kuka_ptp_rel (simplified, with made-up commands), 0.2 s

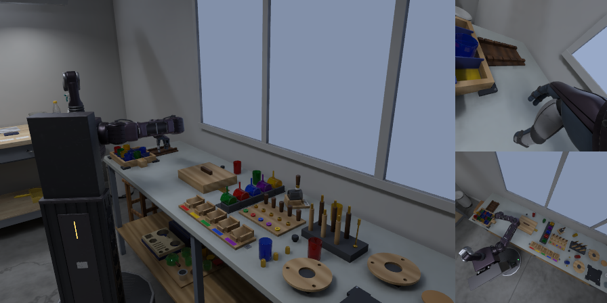R joints 86 59 -97 102 48 -71 81, 551 -289 112, 1 0 -100, 89 -46 0, 58, tips 13 4 104, 20 75 105, 5 75 105, -8 34 55, -18 33 50. Torso joints 641. Base. Camera -1444 -608 732, 95 -4 -31, -5 -100 -2

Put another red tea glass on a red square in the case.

PTP_REL {A1 -0.68, A2 6.31, A3 0.94, A4 0.93, A5 0.29, A6 0.88, A7 -1.31}
GRIP(58.0)
